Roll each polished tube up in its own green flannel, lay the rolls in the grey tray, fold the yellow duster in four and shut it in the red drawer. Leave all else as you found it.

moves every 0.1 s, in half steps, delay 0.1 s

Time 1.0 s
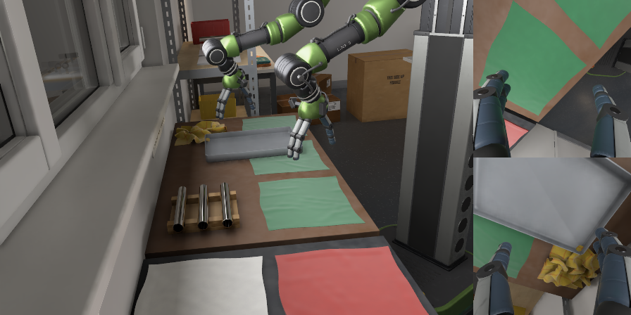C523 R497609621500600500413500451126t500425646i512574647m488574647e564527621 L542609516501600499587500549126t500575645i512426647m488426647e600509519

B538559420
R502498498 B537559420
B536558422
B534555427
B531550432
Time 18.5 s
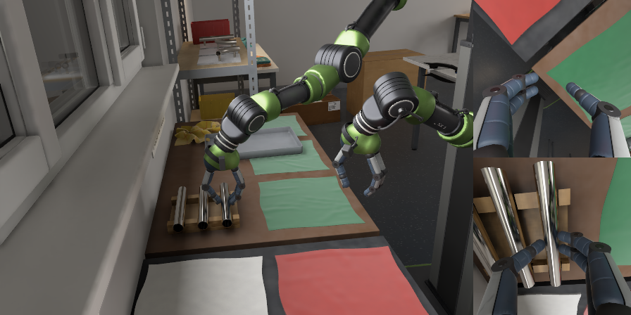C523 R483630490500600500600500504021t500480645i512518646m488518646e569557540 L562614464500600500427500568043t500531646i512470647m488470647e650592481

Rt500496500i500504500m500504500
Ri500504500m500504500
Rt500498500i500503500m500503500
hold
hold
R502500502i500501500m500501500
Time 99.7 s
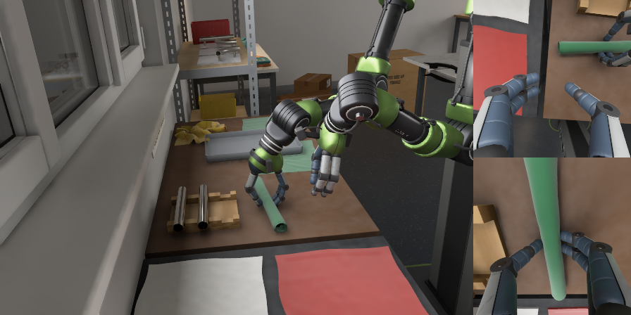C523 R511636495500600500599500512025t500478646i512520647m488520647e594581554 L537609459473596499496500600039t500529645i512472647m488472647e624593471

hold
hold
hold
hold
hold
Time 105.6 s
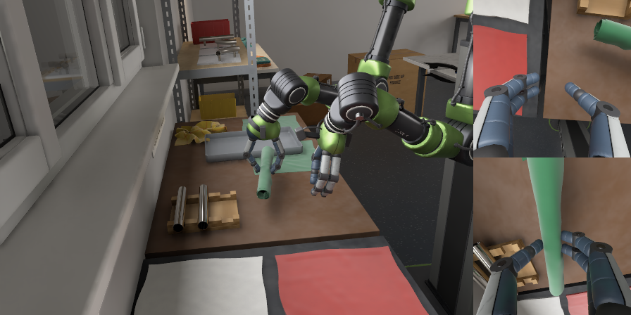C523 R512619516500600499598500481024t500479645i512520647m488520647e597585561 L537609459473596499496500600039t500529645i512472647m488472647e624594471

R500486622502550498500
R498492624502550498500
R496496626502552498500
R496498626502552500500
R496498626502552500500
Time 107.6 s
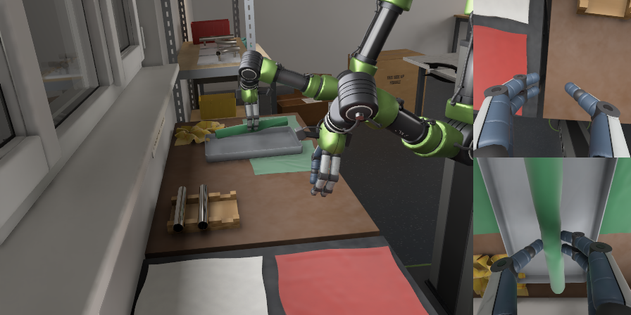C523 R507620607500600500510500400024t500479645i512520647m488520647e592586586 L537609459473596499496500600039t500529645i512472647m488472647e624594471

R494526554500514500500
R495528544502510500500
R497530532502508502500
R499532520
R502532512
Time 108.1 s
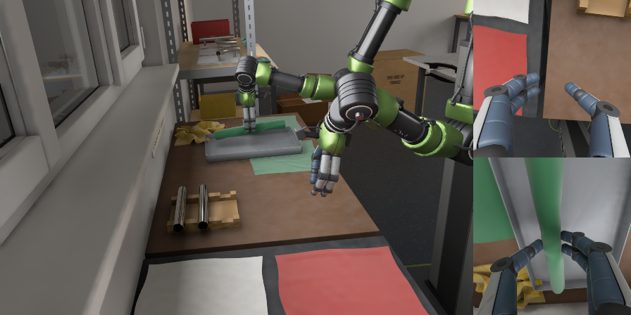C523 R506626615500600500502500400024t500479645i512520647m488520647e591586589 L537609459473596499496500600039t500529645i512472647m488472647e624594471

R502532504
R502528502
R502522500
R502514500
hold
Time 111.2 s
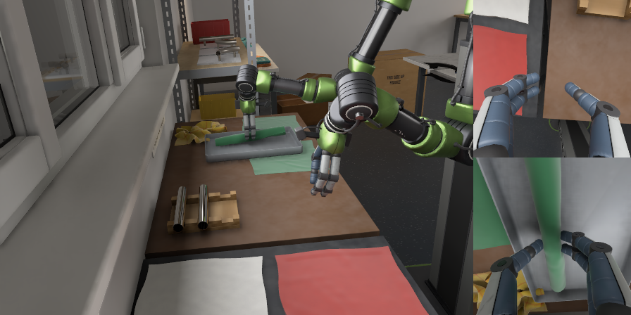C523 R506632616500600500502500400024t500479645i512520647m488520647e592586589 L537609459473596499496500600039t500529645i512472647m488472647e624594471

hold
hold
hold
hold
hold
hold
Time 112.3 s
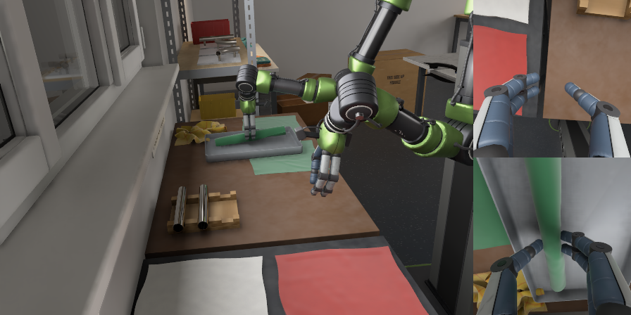C523 R506632616500600500502500400024t500479645i512520647m488520647e592586589 L537609459473596499496500600039t500529645i512472647m488472647e624594471

hold
hold
hold
hold
hold
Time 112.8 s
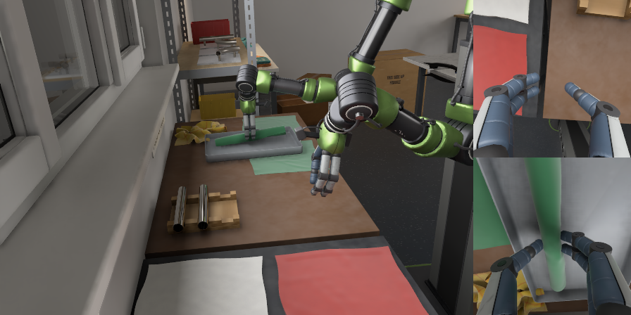C523 R506632616500600500502500400024t500479645i512520647m488520647e592586589 L537609459473596499496500600039t500529645i512472647m488472647e624594471

hold
R502500498
R502502498
hold
R502504498
R502504496
R502504496
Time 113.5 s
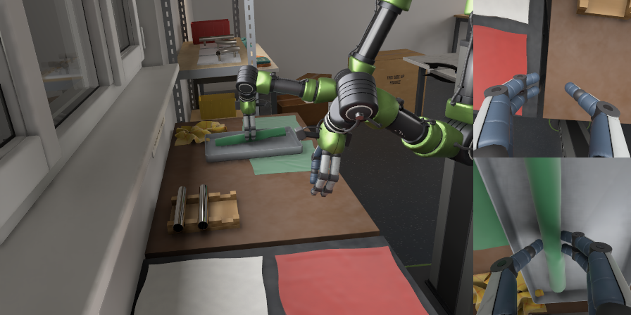C523 R506633616500600500502500400024t500479645i512520647m488520647e592586589 L537609459473596499496500600039t500529645i512472647m488472647e624594471

R502504496
hold
R502504498
R502504498
R502504496
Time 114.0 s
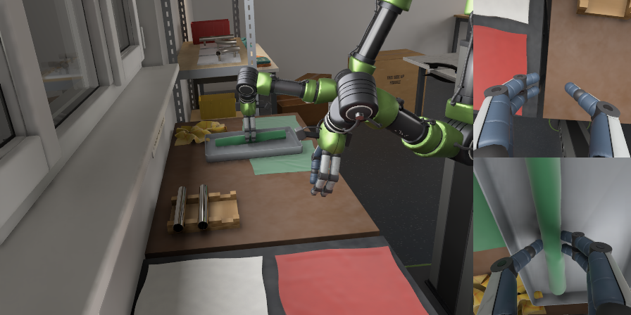C523 R506634615500600500502500400024t500479645i512520647m488520647e592586588 L537609459473596499496500600039t500529645i512472647m488472647e624594471

R502504496
R502504496
R502504496
R502504498
R502506498
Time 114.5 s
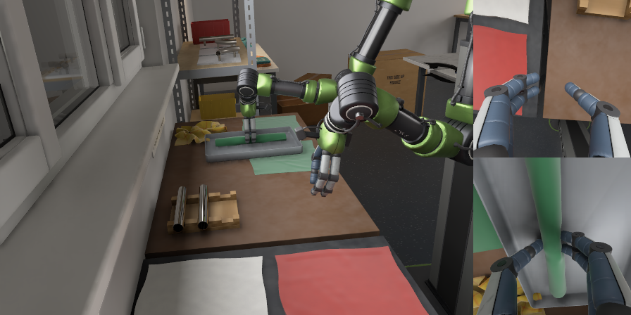C523 R506635614500600500502500400024t500479645i512520647m488520647e592586588 L537609459473596499496500600039t500529645i512472647m488472647e624593471

R502498500
hold
hold
hold
hold
R502498500
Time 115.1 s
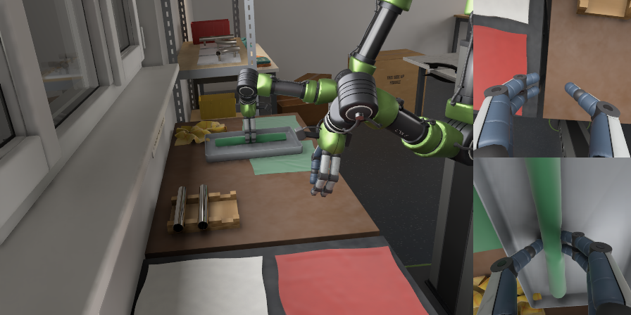C523 R506635614500600500502500400024t500479645i512520647m488520647e592586588 L537609459473596499496500600039t500529645i512472647m488472647e624594471

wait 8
R502500500t500516494i500487495m500486495
Rt500508497i500494497m500494497
Rt500497499i500504499m500504499
Rt500491500i500509499m500508499
Rt500490501i500510500m500509500
Ri500507500
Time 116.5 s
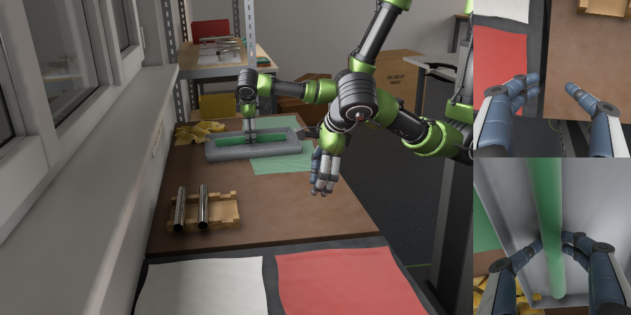C523 R506635614500600500502500400033t500474645i512525646m488525646e592586588 L537609459473596499496500600039t500529645i512472647m488472647e624594471

Rt500497500i500503500
Rm500501500
R502496500
R502490500
R502482500
R502472500
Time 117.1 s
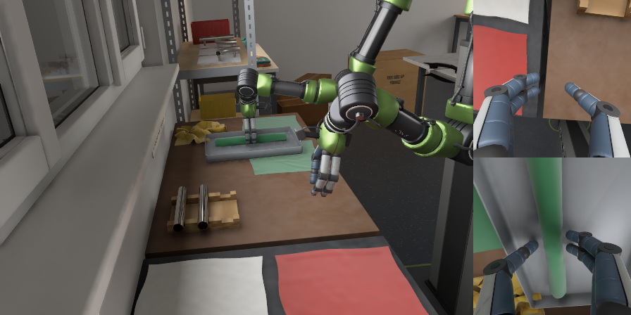C523 R506634614500600500502500400043t500469645i512529647m488529646e592586588 L537609459473596499496500600039t500529645i512472647m488472647e624594471

R500462500
R500456500
R502456500
R502462500
R502470500
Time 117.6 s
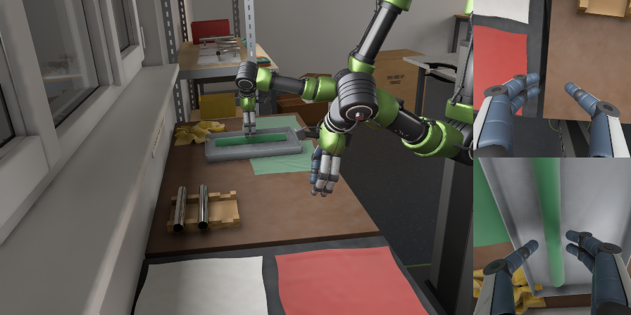C523 R506627614500600500502500400043t500469645i512529647m488529646e591586588 L537609459473596499496500600039t500529645i512472647m488472647e624594471

hold
hold
hold
hold
hold
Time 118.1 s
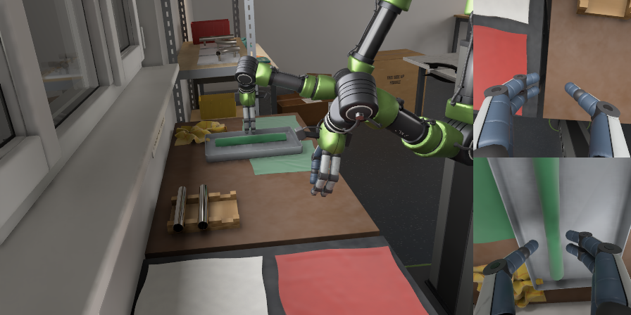C523 R506624614500600500502500400043t500469645i512529647m488529646e591586588 L537609459473596499496500600039t500529645i512472647m488472647e624594471

hold
hold
hold
R502498498
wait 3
R502498502t500502500i500498500m500498500 L500500510t500498500i500503500m500503500
R502498504t500505500i500495500m500496500 L495500524500500498500t500497499i500503499m500503499
R502498508m500496500 L491502548t500487496i500511497m500510497
R502498510t500501500i500499500m500499500 L484502570500500496500t500498500i500503500m500503500
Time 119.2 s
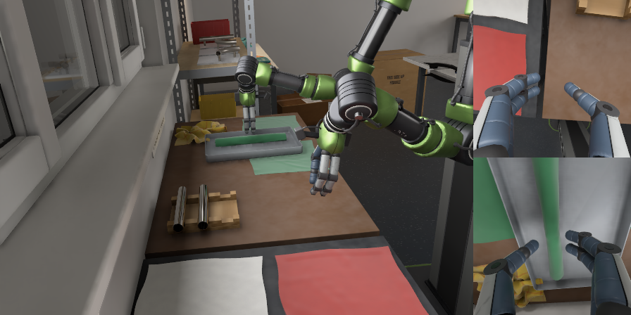C523 R506624614500600500502500400038t500472645i512527647m488527646e591586588 L536609461474597499496500600035t500527645i512474646m488475646e624594471

R502498514t500504499i500496499m500496499 L479504595500500494500t500490497i500509498m500509498
R502498516t500501500i500499500m500498500 L475506611500500494500t500504502i500497501m500497501
R501498518t500505499i500496499m500497499 L472506623502500492500t500504502i500497501m500497501
R501498518t500510497i500492498m500493498 L472508627502500492500
R501498518t500502500i500499500m500499500 L470506629502500492500
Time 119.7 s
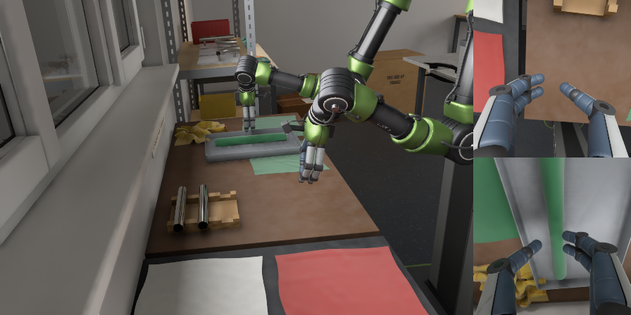C523 R506624617500600500502500400030t500477645i512523646m488523646e591586589 L532610480478598498496501600029t500523645i512478646m488478646e621593473

R501498518t500496501i500502501m500502501 L470506629502500494500
R501498518 L470506629502502494500
R501496518t500496501i500503501m500502501 L470506627502502494500
R501496518 L470508627502502492500
R501496518 L470510627502500492500
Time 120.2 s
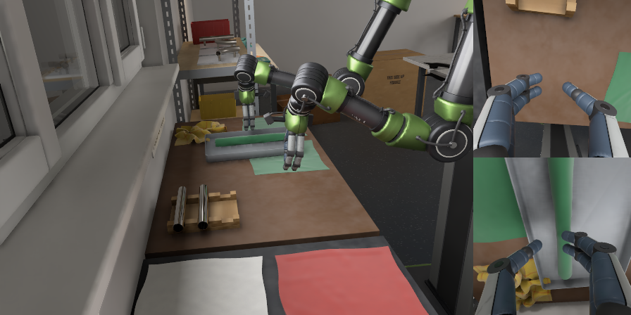C523 R506624621500600500502500400031t500475645i512523647m488524646e590585591 L526612505483599499497501600032t500525645i512476646m488476646e613592477

R502498516 L470512629502500492500
R502498516 L470514627502500492500
R502498516 L470516627502500494500
R502496516 L470520625502500494500
R501496518 L470520625500502494500
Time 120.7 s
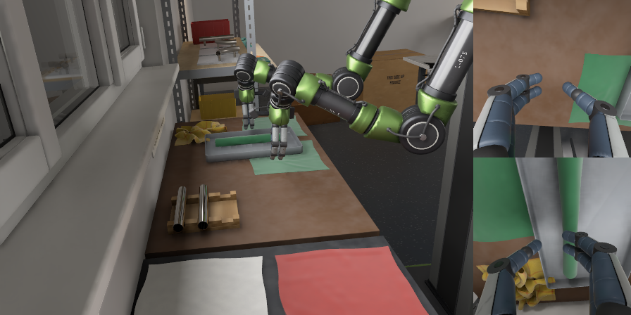C523 R506624624500600500502500400032t500475645i512524647m488524646e590585592 L519615529489599499497501600032t500525645i512476646m488476646e602588486

R501496518498500500500 L470522625500502492500
R501498518 L470520625502502492500
R502498516 L470522625502500492500
R502498516 L470520625502500492500
R502496516 L470520623502500492500
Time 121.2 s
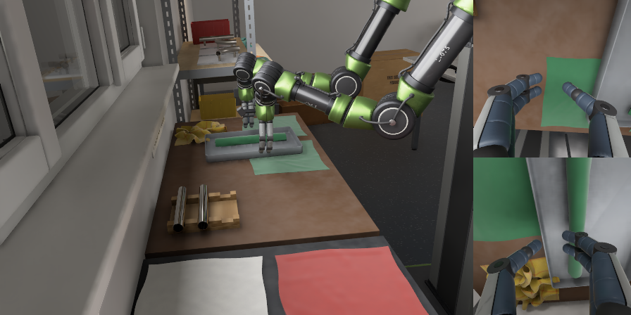C523 R506624628500600499502499400032t500475645i512524647m488524646e589585593 L513619554495600499497501600032t500525645i512476646m488476646e590580498

R502496516 L473518615502500494500
R502496514 L477516601502500494500
L482512577
R502496506 L488508554
L493504530
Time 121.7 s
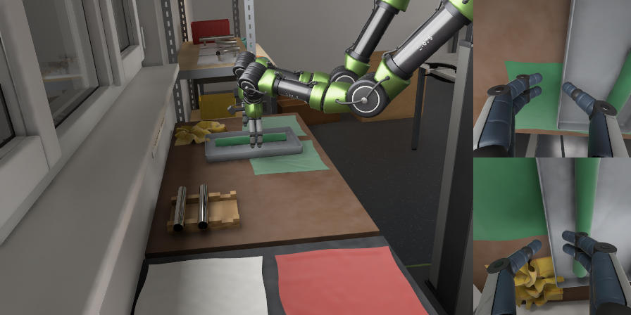C523 R506624631500600499502499400032t500475645i512524647m488524646e589584594 L508623575500600499497501600032t500525645i512476646m488476646e581570509

hold
L500498504
R502498498
L502498500500502500500
hold
hold
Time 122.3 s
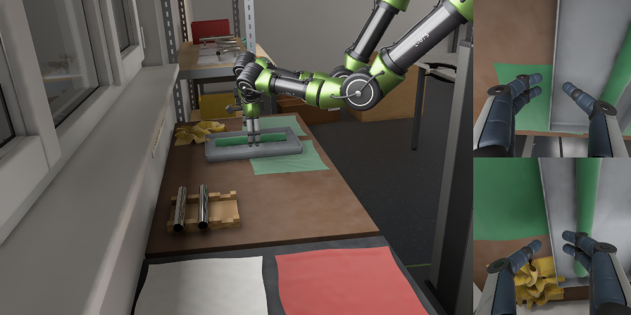C523 R506623631500600499502499400032t500475645i512524647m488524646e589584594 L507623578500600500498500600032t500525645i512476646m488476646e580569511

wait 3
L502496496
R504498496
hold
L502498496
hold
hold
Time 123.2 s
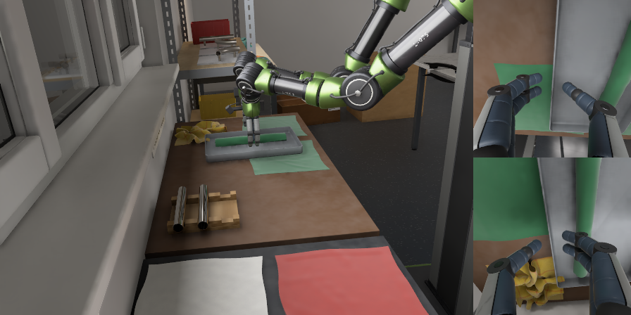C523 R506623631500600499502499400032t500475645i512524647m488524646e589584594 L507623577500600500498500600032t500525645i512476646m488476646e580569511

R502500498t500501500i500499500m500499500 L502500498t500498500i500502500m500502500
R502502498t500506499i500495499m500495499 L502504498t500490497i500507498m500507498
R502508498t500502500i500498500m500499500 L502510498t500496499i500502499m500502499
R502514500t500507498i500494499m500494499 L502514498t500489497i500508498m500508498
R502520500502500500500t500501500i500499500m500499500 L502520500t500503501i500498501m500498501
R502524500t500506498i500495499m500495499 L502526498
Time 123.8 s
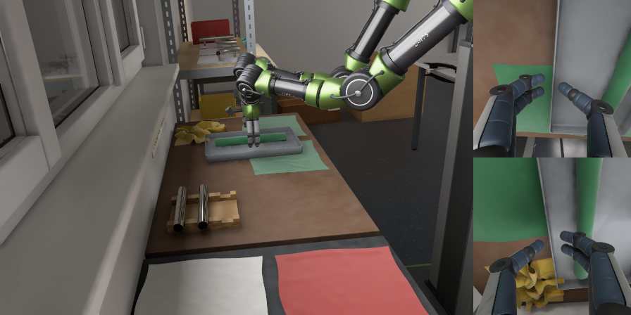C523 R506626631500600499502499400022t500481644i512519646m488519646e589585594 L507625577500600500498500600017t500516643i512482645m488482645e580569511

R500526500t500497502i500502501m500502501 L504528500t500506502
R502528500m500502501 L502528498502498500500
R502528500 L504528498
R502528500t500498500 L502528498
R502526500 L502528498
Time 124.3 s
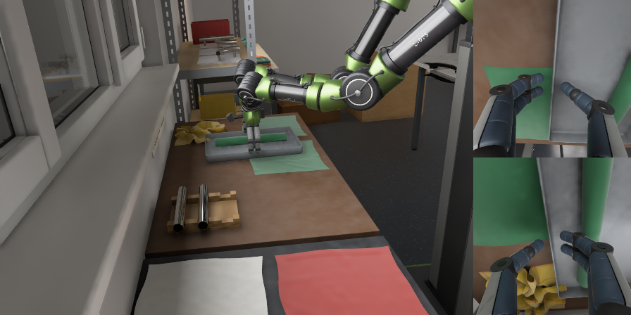C523 R506632631500600500502500400026t500478646i512521647m488521647e590585594 L508632577500600500497500600026t500522645i512479646m488479646e579568511

R502524500 L502524498
R502516500 L502518498
R502512498 L502512498
hold
hold
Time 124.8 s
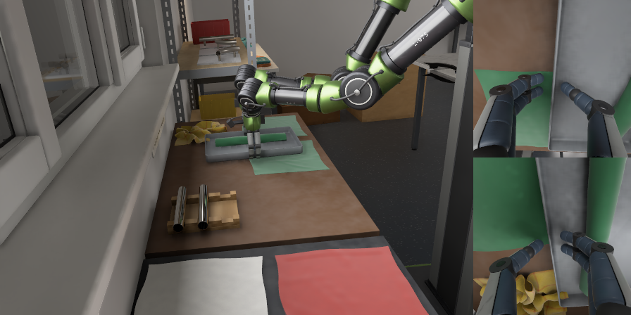C523 R506635632500600500502500400026t500478645i512521647m488521647e590585594 L507635578500600500497500600026t500522645i512479646m488479646e579568511

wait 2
Rt500505500i500494500m500495500 Lt500495500i500504500m500504500
hold
Ri500494500m500495500 Li500504500m500504500
Rt500505500i500494500m500495500 Lt500495500i500504500m500504500
Rt500505500i500494500m500495500 Lt500495500i500504500m500504500
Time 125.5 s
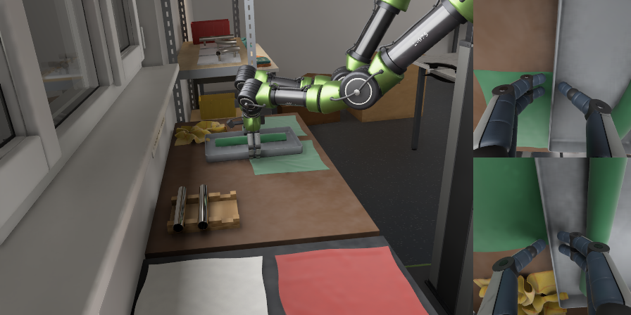C523 R506635632500600500502500400016t500482645i512515647m488516647e590585594 L507635578500600500497500600018t500517645i512483646m488483646e579568511

Ri500494500m500495500 Li500504500m500504500
Rt500505500i500494499m500494500 Lt500495500i500504500m500504500
Rt500505500i500494499m500495500 Lt500495500i500504500m500504500
Rt500505500i500495500m500494500 Lt500495500i500504500m500504500
Rt500501500i500499500m500499500 Lt500501500i500504500m500504500
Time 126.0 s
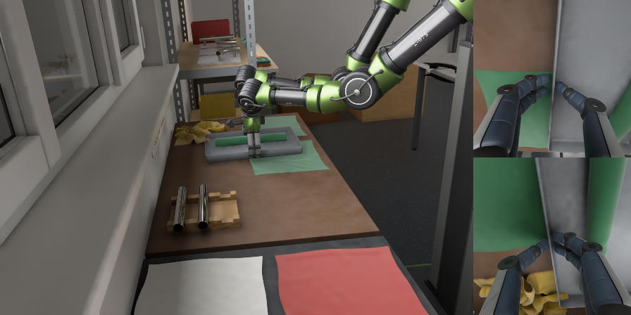C523 R506635632500600500502500400002t500489646i512507647m488509647e590585594 L507635578500600500497500600005t500510646i512488646m488488646e579568511

Rt500508496i500494497m500494497 Li500504500m500504500
Rt500516491i500487493m500488493 Li500505500m500504500
Rt500521487i500483490m500484491 Li500505500m500505500
Rt500520488i500484491 Lt500495498i500503499m500502499
R502498498t500520489i500484492m500485493 Lt500487494i500509495m500508495
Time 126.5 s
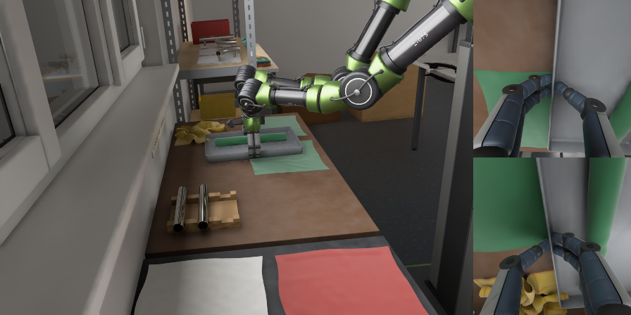C523 R506635632500600500502500400000t500491644i512505646m488506645e590585594 L507635577500600500497500600002t500512645i512493647m488493647e579568511

L504498500t500479489i500514492m500514492
Lt500479489i500516491m500516492
hold
Lt500481490
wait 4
L502494498
hold
